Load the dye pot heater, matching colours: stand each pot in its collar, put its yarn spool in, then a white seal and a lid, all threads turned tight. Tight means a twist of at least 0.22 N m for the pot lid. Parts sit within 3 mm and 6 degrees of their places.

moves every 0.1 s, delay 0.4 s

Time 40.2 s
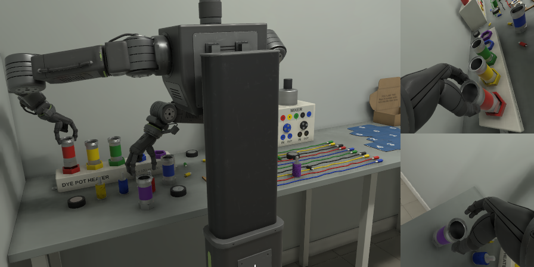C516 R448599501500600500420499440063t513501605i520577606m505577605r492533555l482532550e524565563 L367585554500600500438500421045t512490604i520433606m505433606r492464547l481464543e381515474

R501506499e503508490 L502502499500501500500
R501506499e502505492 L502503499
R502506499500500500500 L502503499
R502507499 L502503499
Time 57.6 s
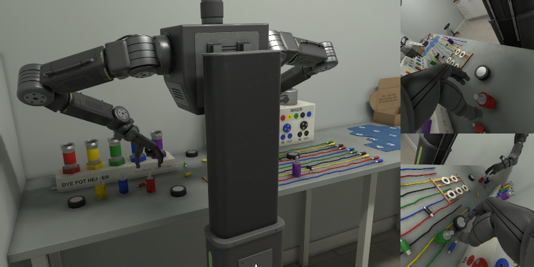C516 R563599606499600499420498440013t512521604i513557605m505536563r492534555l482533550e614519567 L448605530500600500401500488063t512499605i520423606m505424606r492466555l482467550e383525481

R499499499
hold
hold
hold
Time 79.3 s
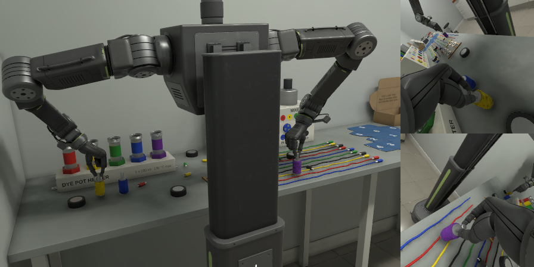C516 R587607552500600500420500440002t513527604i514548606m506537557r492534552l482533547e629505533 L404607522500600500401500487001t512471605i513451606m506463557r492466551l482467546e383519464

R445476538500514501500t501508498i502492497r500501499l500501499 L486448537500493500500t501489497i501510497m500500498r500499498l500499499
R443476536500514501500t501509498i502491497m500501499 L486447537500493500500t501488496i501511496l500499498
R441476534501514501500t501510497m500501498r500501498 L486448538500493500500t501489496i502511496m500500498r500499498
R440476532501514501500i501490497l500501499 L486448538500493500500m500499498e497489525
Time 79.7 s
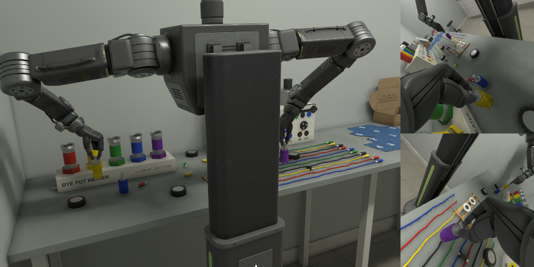C516 R577599560500600500415501447003t513527605i513548606m506537556r492535550l482533545e629504534 L401595528500600500401500484001t513471605i514451606m506463556r492465550l482466546e383516463

R439476529501514501500t501509497m500500498r500501498 L485456541500492500500
R438477527500514501500l500501499 L483468545500492500500
R436478525500514501500 L484483543500492500500
R435479523501515501500 L487493536501493500500
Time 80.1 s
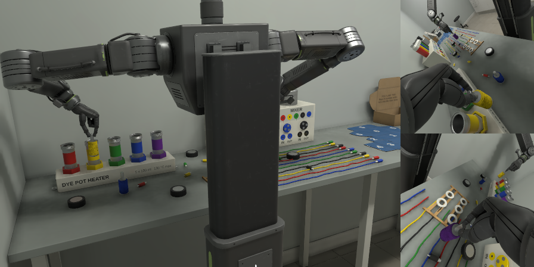C516 R555590574501600500407501463002t513528604i514547606m506538555r492536549l482534544e627507545 L396575543500600500403500474001t513470605i513451606m506463554r492464548l482465544e382513468

R434479521501515501500e465509550 L491499524
R434479517501515501500e460505550
R433479514501515501500 L499500503
R432480512501515501500
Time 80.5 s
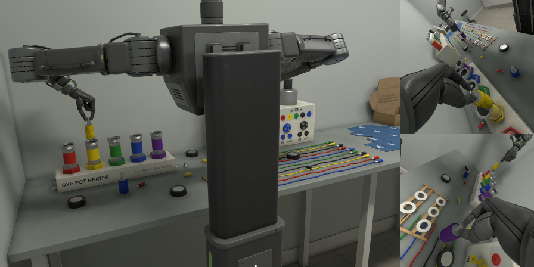C516 R534583583501600500402501479002t513528604i514547606m506537553r492536547l482536543e620512559 L390565557500600499406500466001t512471605i514451606m506462553r492464548l482465543e381511479

R431481510501515501500
R430482508501514501500
R430483505501514501500
R430483502501514501500e431500533
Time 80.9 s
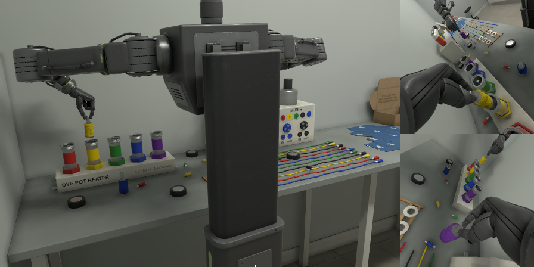C516 R515577588501600500400501494002t513528604i514547606m506537553r492536547l482536543e607514576 L388565562500600500407500463001t512471605i514451606m506462553r492464548l482465543e381511485

R430484499500515501500
R430484497501515500500 L501499498
R432487495501514500500
R433490493501513501500
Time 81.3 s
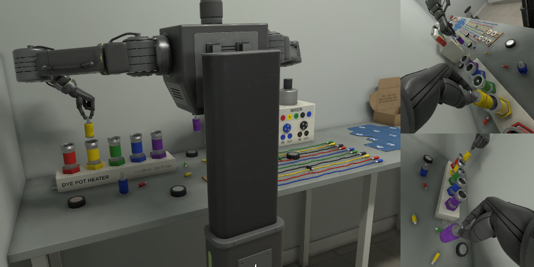C516 R488570590501600500401501512002t513528604i514547606m506537553r492536547l482536543e588516590 L388565562500600500407500463001t512471605i514451606m506462553r492464548l482465543e381511485

R442495492501512501500
R454498493501509501500e449501500
R471500495501506501500
R486500497
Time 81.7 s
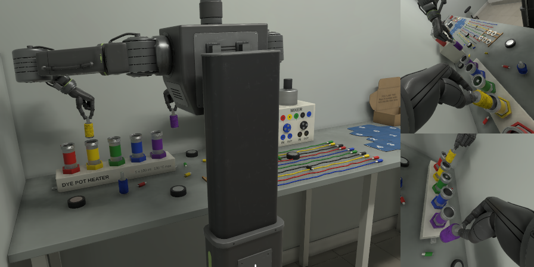C516 R465566589501600500404501529002t513528604i514547606m506537553r492536547l482536543e564515597 L388565562500600500407500463001t512471605i514451606m506462553r492464548l482465543e381511484

hold
R501500499500501500500
hold
R501499500500500500500
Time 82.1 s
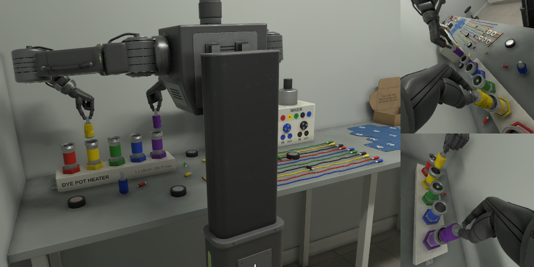C516 R449565587501600500408501538002t513528604i514547606m506537553r492536547l482536543e545516597 L387565562500600500407500463001t512471605i514451606m506462553r492464548l482465543e381511484

Lt502489497r500500499l500500499
hold
hold
hold
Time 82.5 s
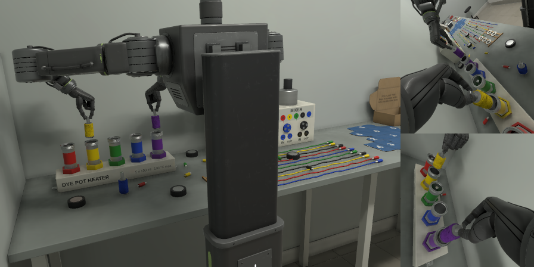C516 R449565586501600500408500539002t513528604i514547606m506537553r492536547l482536543e543516597 L388565562500600500407500463001t512471605i514451606m506462553r492464548l482465543e381511484

R503499499
R504499499 L503498499
hold
hold
hold
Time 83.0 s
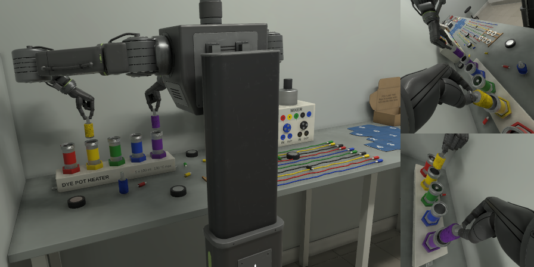C516 R448565587500600500408500539002t513528604i514547606m506537553r492536547l482536543e544516597 L387565562500600500407500463001t513471605i514451606m506462553r492464547l482465543e381511484

hold
R501502501500500502500 L502502500
R501504502501500504500 L502505500500500499500
R502508502501500504500 L502509499
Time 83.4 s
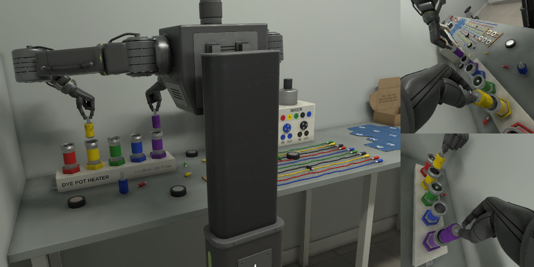C516 R449565587500600500408500539002t513528604i514547606m506537553r492536547l482536543e544516597 L388565562500600500407500463001t513471605i514451606m506462553r492464547l482465542e381511484

R502512501 L502511499
R502515500 L502515499
R501518499 L501518499
R501522499 L501522499
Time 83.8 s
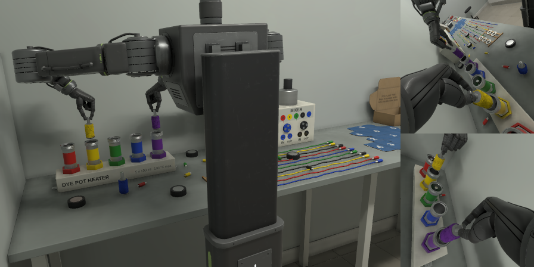C516 R449566587498600501408498539002t513528604i514547606m506537553r492536547l482536543e545517597 L388566562501600500407501463001t513471605i514451606m506462553r492464547l482465542e381511484

R502526499 L501526499e502507505
R502530499 L502529499e502508507
R502532499 L502530499e502509509
R502531499 L502530499
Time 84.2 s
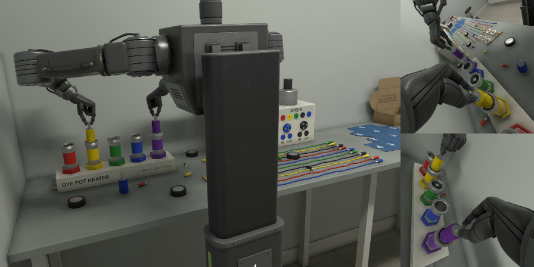C516 R449571587497600501408497539002t513528604i514547606m506537553r492536547l482536543e546520597 L388571562501600500407501463001t513471605i514451606m506462553r492464547l482465542e381513485

R501528499 L501528500
R502525499 L501524499
R502520499e498509497 L502519499
R502512499 L502511499
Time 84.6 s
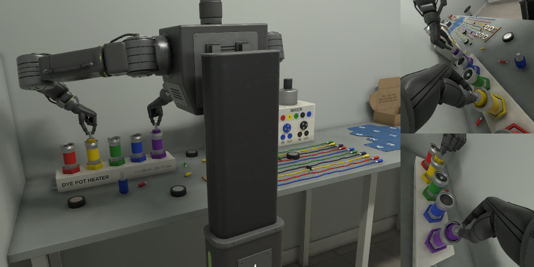C516 R449581587497600501408497539002t513528604i514547606m506537553r492536547l482536543e545526596 L388581562501600500407501463001t513471605i514451606m506462553r492464547l482465542e382516487

L502505499
hold
hold
hold
